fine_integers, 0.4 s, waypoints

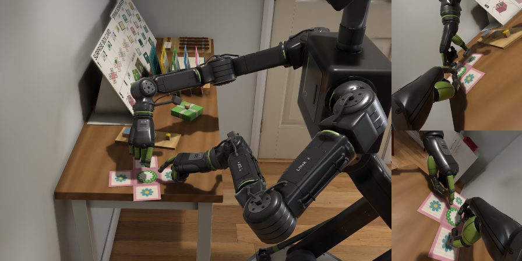R 558 -3 832, 1 4 -100, -6 100 4, 22, tips 16 22 107, 16 73 108, 6 44 73, -10 40 65, -21 39 59. L 463 65 814, 34 -8 -94, -92 19 -35, 0, tips 33 -78 95, 29 -109 122, 5 -40 64, -10 -38 58, -22 -37 55. Base. Camera 418 1108 1626, 0 -85 -52, -100 -1 2
55810,-330,83220,-862,31264,567,2155,1591,2190,10749,1649,7299,10761,592,4392,7340,-991,4046,6483,-2115,3905,5865,46314,6541,81400,-18187,22471,-4116,0,3307,-7773,9479,2895,-10920,12182,542,-4037,6383,-970,-3757,5848,-2191,-3745,5460,0,0,0

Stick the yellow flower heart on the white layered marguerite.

53327,-9167,84487,2234,31196,572,1788,1708,2347,10655,1774,6844,10727,592,4391,7395,-982,4066,6624,-2150,3882,5995,46320,6552,81359,-18182,22369,-4145,0,3287,-7880,9402,2893,-10883,12205,540,-4038,6428,-976,-3762,5842,-2136,-3771,5477,-41,-28,-4
